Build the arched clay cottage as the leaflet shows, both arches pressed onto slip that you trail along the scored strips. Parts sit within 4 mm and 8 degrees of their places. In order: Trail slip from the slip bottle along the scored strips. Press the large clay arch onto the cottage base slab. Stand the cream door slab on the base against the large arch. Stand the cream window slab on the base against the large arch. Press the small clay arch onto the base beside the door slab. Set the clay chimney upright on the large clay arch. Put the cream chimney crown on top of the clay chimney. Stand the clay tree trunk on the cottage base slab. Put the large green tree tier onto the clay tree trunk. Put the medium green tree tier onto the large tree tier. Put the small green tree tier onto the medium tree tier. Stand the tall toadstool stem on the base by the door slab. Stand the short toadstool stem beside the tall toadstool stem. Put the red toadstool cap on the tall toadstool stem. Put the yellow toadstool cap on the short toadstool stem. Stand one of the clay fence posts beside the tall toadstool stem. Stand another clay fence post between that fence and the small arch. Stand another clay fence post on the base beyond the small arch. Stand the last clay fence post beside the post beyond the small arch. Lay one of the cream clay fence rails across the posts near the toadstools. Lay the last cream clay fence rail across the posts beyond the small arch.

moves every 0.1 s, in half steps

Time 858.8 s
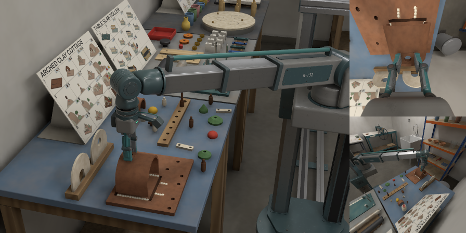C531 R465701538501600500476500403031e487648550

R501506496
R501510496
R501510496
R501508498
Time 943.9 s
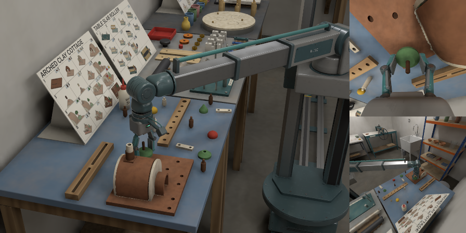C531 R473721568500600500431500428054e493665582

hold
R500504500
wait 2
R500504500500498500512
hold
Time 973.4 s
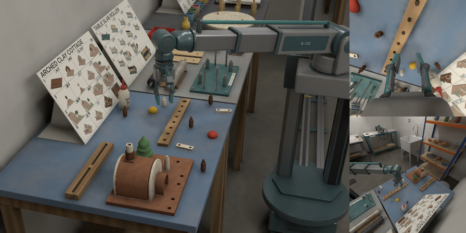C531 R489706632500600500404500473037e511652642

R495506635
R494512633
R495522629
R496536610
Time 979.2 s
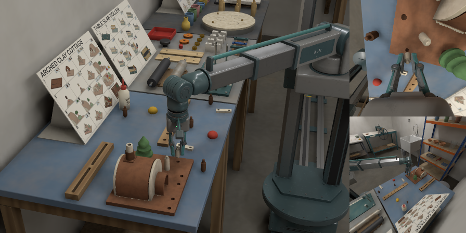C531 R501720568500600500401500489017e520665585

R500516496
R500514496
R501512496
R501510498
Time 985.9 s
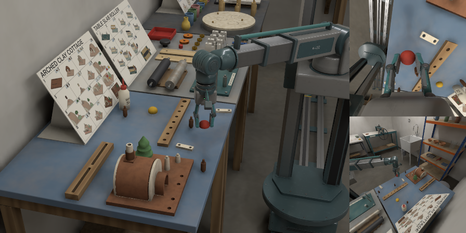C531 R523711597500600500400500491036e542657612

R424466402
R425472400
R425474398500498500500
R425478400
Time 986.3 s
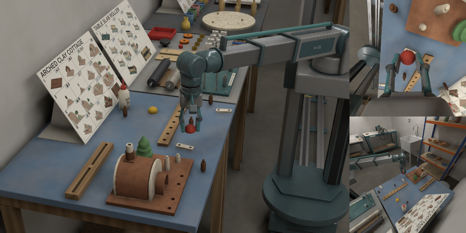C531 R510706580500600500400500490036e529652596

R425486400
R425498405
R438514416
R450528434
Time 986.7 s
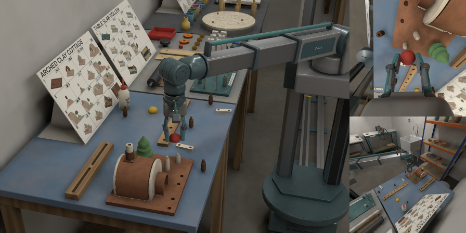C531 R497705564501600501401501490036e516651580

R468534455
R480534475
R491522490
R497510497
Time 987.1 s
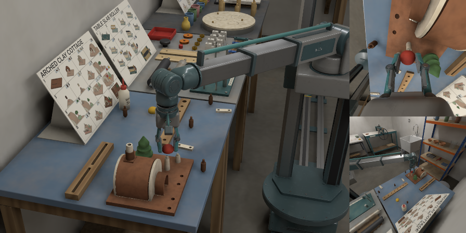C531 R493710558500600501401500490036e511656574

hold
hold
R498506499
R497512497
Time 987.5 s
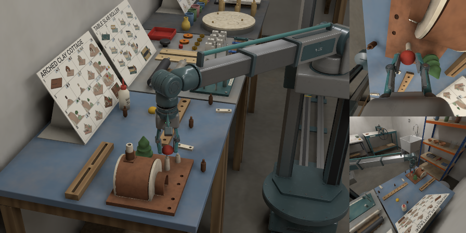C531 R493711558500600500401500490036e511656574

R497516497
R497514497
R497512497
R498510499
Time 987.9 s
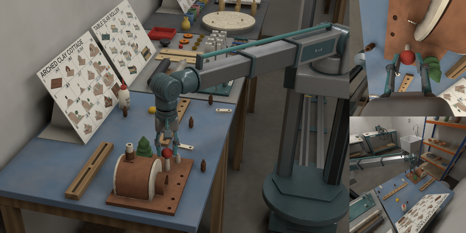C531 R492713557500600500401500490036e511658574

R498512499
R500512500
R500514500
R500514500
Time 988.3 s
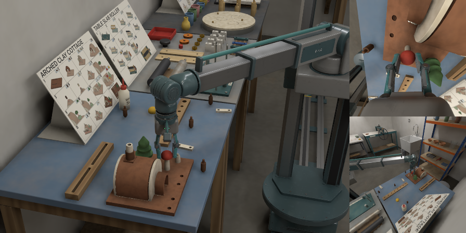C531 R492715557500600500401500490036e511660574

hold
hold
R500504500500498500500
hold
hold
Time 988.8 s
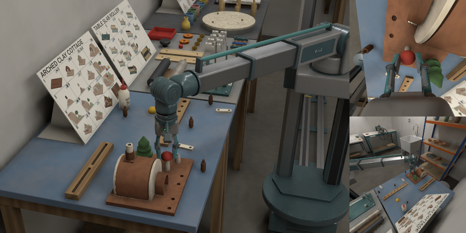C531 R492716557500600500401500489036e511661574

R500502500500500500500
hold
hold
R500504500500500500510
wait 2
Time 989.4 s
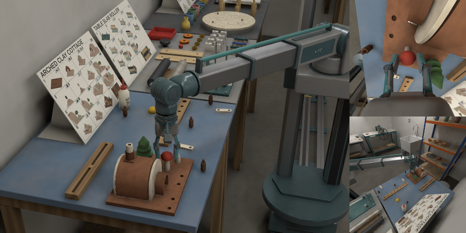C531 R492717557500600500401500489047e511661574

hold
hold
hold
R500474500
R500448504500500500509
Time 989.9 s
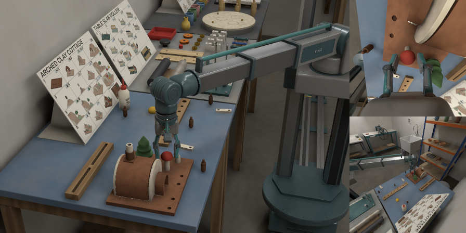C531 R492715557500600500401500489047e511661574

R497430518
R493430540
R487446572
R485464601
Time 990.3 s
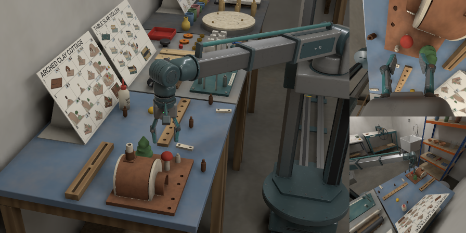C531 R491704565500600500401500489056e510651579

R481488621
R478502629500502500500
R478512631
R479514631
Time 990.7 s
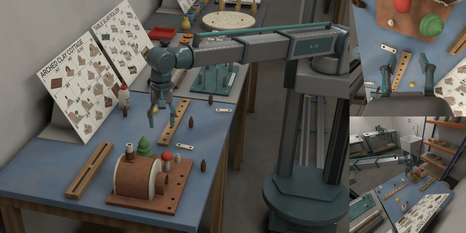C531 R487704587500600500401500490056e508650599

R479516631
R478516631
R478516631
R478516631
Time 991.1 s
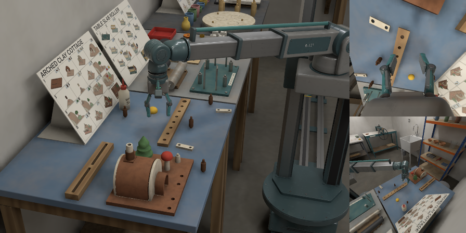C531 R483706609500600499401500490056e506653619

R479516631502502501500
R479516631
R478516631
R478518629
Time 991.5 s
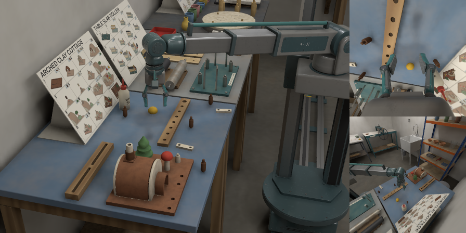C531 R480709632500600500400500491056e503655639

R479526627
R481534621
R485544601500502500500
R488552577
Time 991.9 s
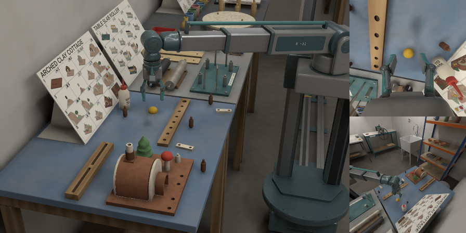C531 R477715651500600500400500491056e501660657

R492550548
R496542526
R498526510
hold
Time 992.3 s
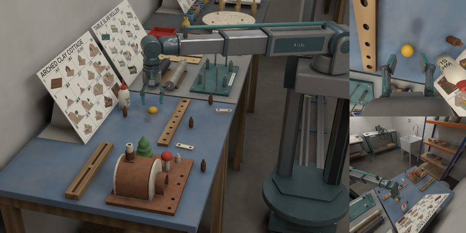C531 R476722656500600500400500492056e500666662

hold
hold
hold
R501520498
R501538498
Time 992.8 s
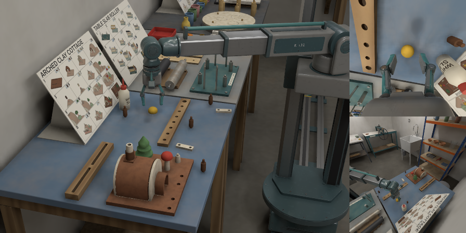C531 R476724656500600500400500492056e500667662

R501546498
R501540498
R501526498
hold
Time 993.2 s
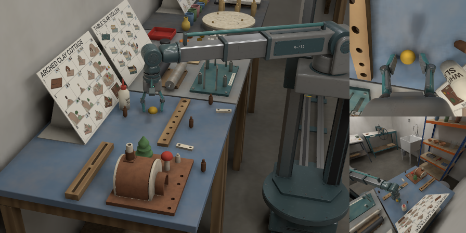C531 R476730656500600500400500492056e500673662

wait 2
R500500500500500500460
R500500500500500500460
R500500500500500500460
R500500500500500500460
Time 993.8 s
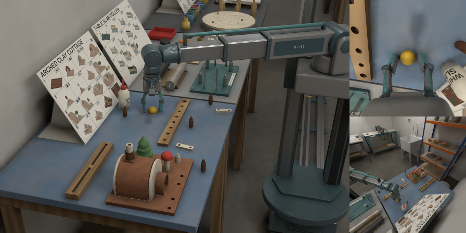C531 R476730655500600500400500492045e500674662

R500500500500500500460
R500500500500500500490
R500500500500500500490
R500500500500500500490
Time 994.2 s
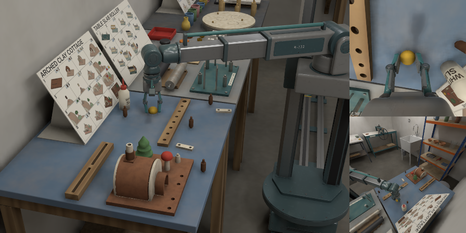C531 R476730655500600500400500492036e500674662

hold
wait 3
R500474494
R505450482
R514432452500502500500
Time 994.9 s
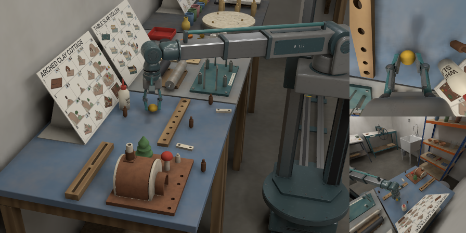C531 R476725654500600500400500492036e500671661

R525432419
R531444392500504500500
R535458376500506500500
R537470371500508500500
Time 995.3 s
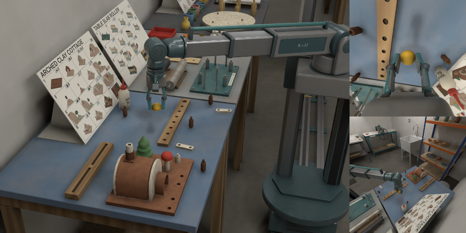C531 R482716636499600500400499495036e504662647

R538474369500508500500
R538478369498508499500
R538478367498506499500
R538480367498506499500
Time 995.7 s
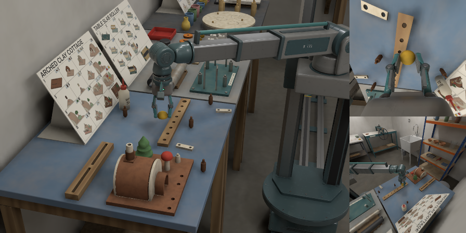C531 R488712613500600500400500499036e510658627

R538478367500506500500
R538478367500508500500
R538480367500508500500
R538488369498508499500
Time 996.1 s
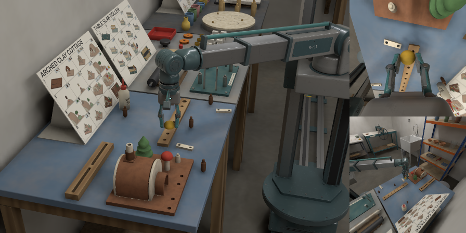C531 R495709590499600501400499503036e515655607

R537498371498506499500
R533514386
R527528408500504500500
R517536438
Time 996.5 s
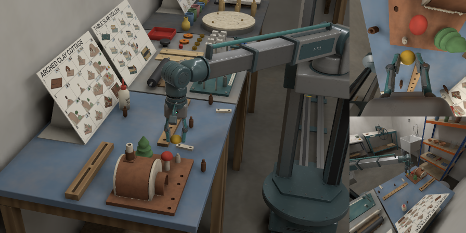C531 R500711572500600500400500506036e519656589

R510534463
R505524482
hold
hold
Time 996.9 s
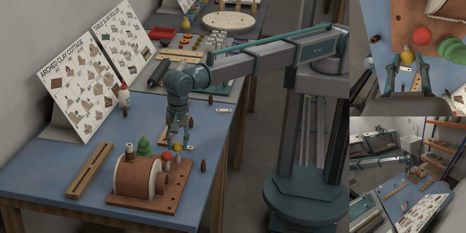C531 R501715569500600500400500507036e520660585

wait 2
R501506498
R501512496
R502516494
R501514496
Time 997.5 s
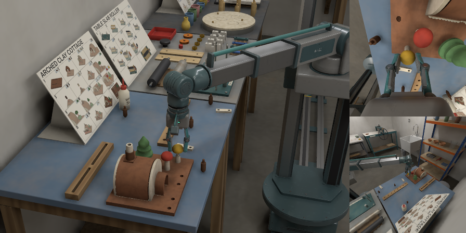C531 R501717568500600500400500507036e520662584

R500512496
R499510497
R501512498
R500512500
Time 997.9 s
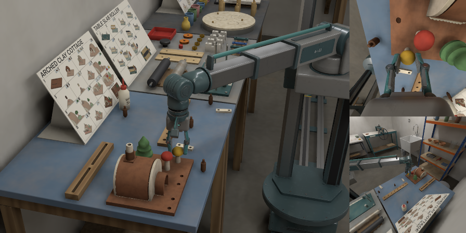C531 R501719568500600500400500507036e520663584

R500514500
R500514500
hold
hold
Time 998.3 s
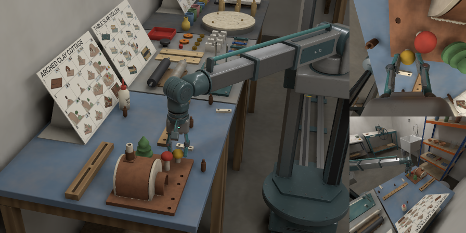C531 R501721568500600500400500507036e520665584

R500502500
hold
hold
R500502500500500500510
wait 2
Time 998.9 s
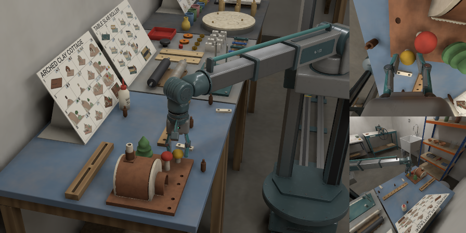C531 R501721568500600500400500507047e520666584

hold
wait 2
R500478500
R502454501
R510430497500506500500
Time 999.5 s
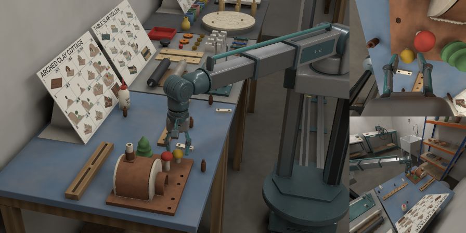C531 R501718568500600500400500507046e520663584

R521420491500514500488
R545430479501524498500
R568452468500534500500
R583480461500538500500
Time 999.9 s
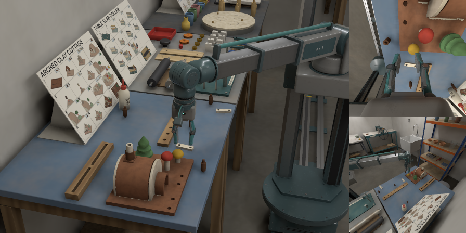C531 R507706565500600500402500519034e526653581

R589506459500538500500
R571530467501534498500
R552546475499528497500
R528546487498518499500
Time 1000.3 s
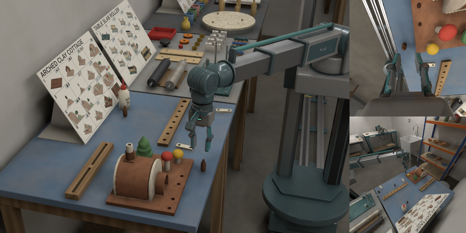C531 R520709559500600500408500538034e537656576

R516538493
R505522498500504500500
hold
hold
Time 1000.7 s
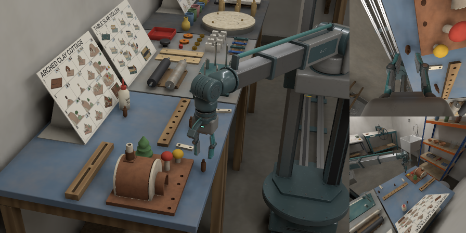C531 R522714558500600500409500542034e539660576

hold
hold
R500518500
R499536502
R499552502
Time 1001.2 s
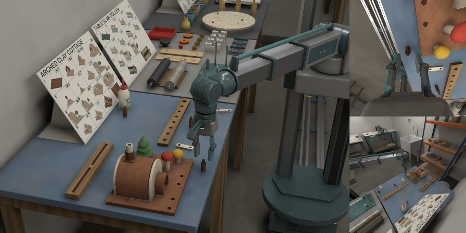C531 R522717558500600500410500543034e539662576

R500556500
R500550500
R500538500
R500520500
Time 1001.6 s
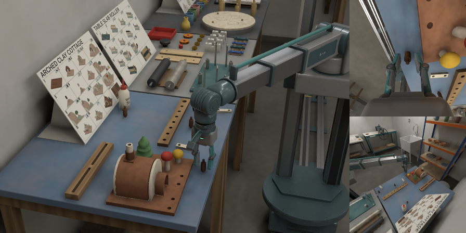C531 R522726558500600500409500543034e539670576

hold
R500504500
R500502500500500500465
hold
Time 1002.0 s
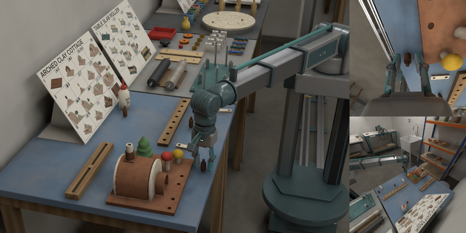C531 R522727558500600500409500543034e539671576

hold
hold
hold
hold
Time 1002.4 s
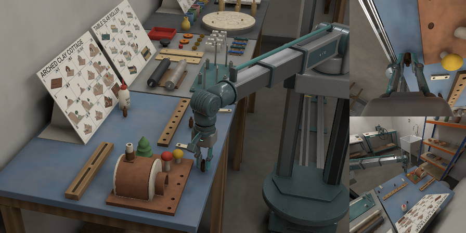C531 R522727558500600500409500543016e539671576

hold
hold
hold
hold
R496476499500502500500
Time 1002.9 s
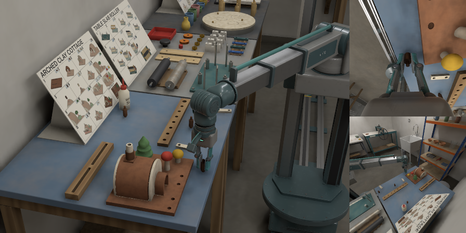C531 R522727558500600500409500543015e539671576

R493452495500506500500
R477430487500516500500
R461428479500526500500
R442444467500534500500
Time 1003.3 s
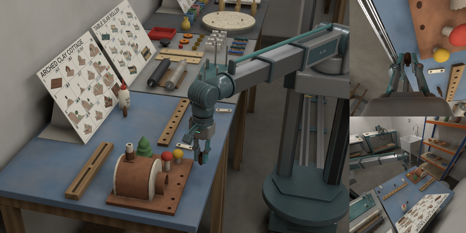C531 R519717556500600500413500549015e536662574

R432466461500536500500
R435500462500532500500
R446528468500528500500
R463540479500520500500
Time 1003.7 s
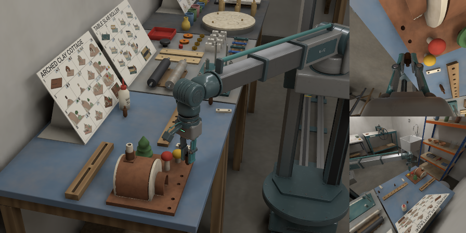C531 R508715550500600500424500565015e525660568

R478536490
R489522496
R496512499
hold
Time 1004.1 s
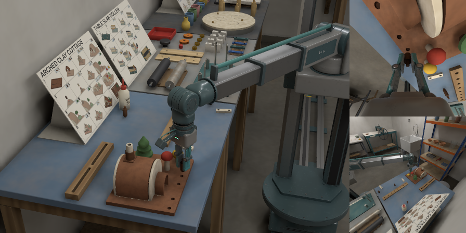C531 R505720549500600500428500569015e522664566

hold
hold
R498506499
R496512499
R494514498
